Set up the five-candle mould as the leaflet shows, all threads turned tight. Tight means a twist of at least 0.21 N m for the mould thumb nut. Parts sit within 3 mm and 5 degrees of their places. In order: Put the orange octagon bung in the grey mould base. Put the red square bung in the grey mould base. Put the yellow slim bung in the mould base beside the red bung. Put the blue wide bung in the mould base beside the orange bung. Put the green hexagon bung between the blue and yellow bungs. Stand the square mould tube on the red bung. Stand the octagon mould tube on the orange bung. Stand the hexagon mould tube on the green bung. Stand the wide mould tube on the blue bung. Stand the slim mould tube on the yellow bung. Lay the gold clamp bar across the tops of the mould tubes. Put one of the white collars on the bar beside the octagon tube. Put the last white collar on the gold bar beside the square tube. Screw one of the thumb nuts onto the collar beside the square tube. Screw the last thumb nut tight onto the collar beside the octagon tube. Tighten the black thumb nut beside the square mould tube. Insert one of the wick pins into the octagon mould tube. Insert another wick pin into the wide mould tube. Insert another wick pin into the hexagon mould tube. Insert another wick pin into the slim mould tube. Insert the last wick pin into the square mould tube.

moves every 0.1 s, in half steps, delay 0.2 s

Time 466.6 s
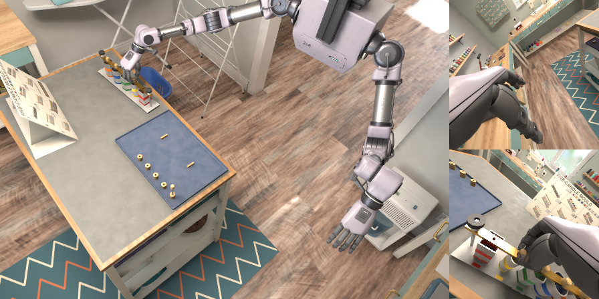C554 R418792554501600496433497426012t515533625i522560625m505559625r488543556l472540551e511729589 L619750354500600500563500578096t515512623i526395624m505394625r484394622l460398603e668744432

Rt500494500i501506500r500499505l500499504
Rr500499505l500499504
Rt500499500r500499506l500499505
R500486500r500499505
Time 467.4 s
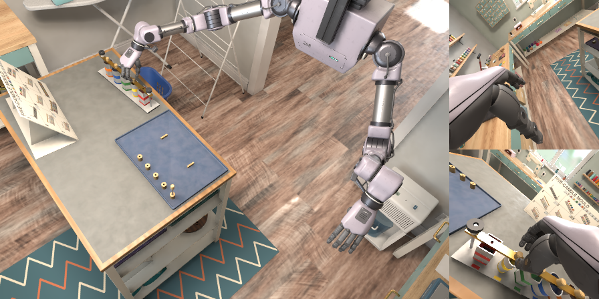C554 R418787554500600496432497426025t514527625i522567625m505566625r489540565l473538558e511728592 L619750354500600500563500578096t515512623i526395624m505394625r484394622l460398603e668744432

R539486411500496500500
R541498403500496500500i500501500m500501500
R541500401500496500500
R541500405500496500500
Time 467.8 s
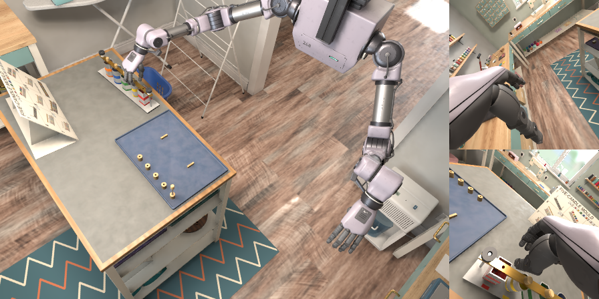C554 R425782537500600496434497425027t515526625i522567625m505567625r489540566l473538559e513730594 L619750354500600500563500578096t515512623i526395624m505394625r484394622l460398603e668744432

R541500407500496500500
R543500403502496500500
R541500405
R541500403500496500500
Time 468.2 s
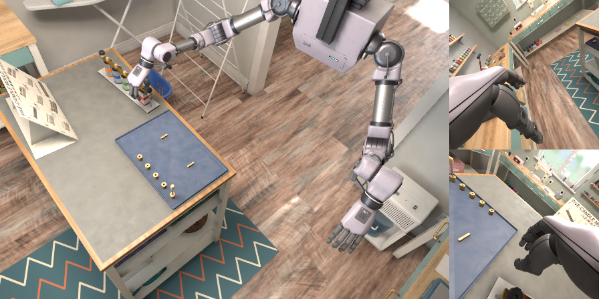C554 R435782516500600497437498423027t515526625i522568626m505568625r489540566l473538559e517740582 L619750354500600500563500578096t515512623i526395624m505394625r484394622l460398603e668744432

R543500403500496500500
R541500407502496500500
R541500405502496500500
R541500403500496500500
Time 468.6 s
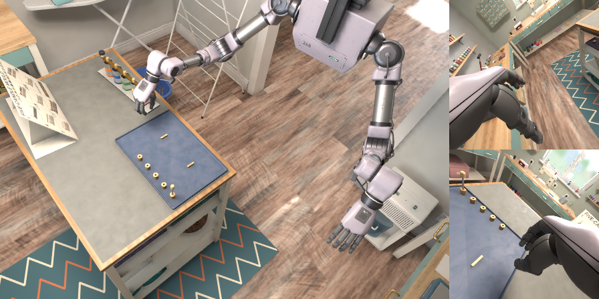C554 R444782495500600498438498421027t515526625i522568626m505568625r489540566l473538559e522748564 L619750354500600500563500578096t515512623i526395624m505394625r484394622l460398603e668744432

R541500407500496502500
R543500405502496502500
R543500403502496500500
R541500405
